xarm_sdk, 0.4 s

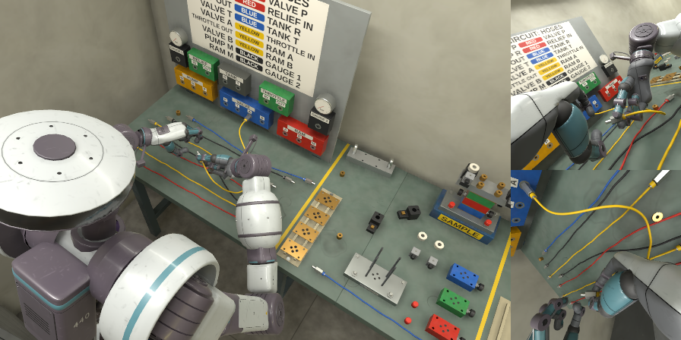R 563 169 929, -25 97 -5, 23 1 -97, 0, tips 23 44 153, 25 74 154, 9 56 78. L 587 227 949, 46 -27 -85, -73 42 -53, 18, tips 25 -31 133, 25 -86 135, 9 -54 91. Base. Camera -71 -464 2067, 50 32 -80, 56 -83 2
right.set_servo_cartesian([563.0, 168.9, 929.5, -93.1, -12.8, 15.1])
right.set_gripper_position(3)
right.move_thumb(23.2, 44.0, 152.9)
right.move_index(25.0, 73.9, 154.4)
right.move_middle(8.7, 55.7, 78.2)
left.set_servo_cartesian([586.6, 226.9, 948.8, -147.8, -0.1, -120.0])
left.set_gripper_position(131)
left.move_thumb(24.6, -31.3, 133.4)
left.move_index(25.3, -85.6, 135.0)
left.move_middle(8.9, -54.5, 91.1)
base.move(0.0, 0.0, 0.0)

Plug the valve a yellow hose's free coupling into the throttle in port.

right.set_servo_cartesian([570.7, 165.6, 934.8, -94.3, -12.5, 12.2])
right.set_gripper_position(0)
right.move_thumb(27.2, 65.8, 144.9)
right.move_index(27.8, 53.3, 146.7)
right.move_middle(8.7, 55.7, 78.1)
left.set_servo_cartesian([588.5, 277.7, 970.7, -151.9, -0.5, -110.2])
left.set_gripper_position(133)
left.move_thumb(24.7, -31.2, 133.8)
left.move_index(25.2, -85.4, 135.1)
left.move_middle(8.9, -53.9, 92.5)
base.move(0.0, -0.1, 0.0)
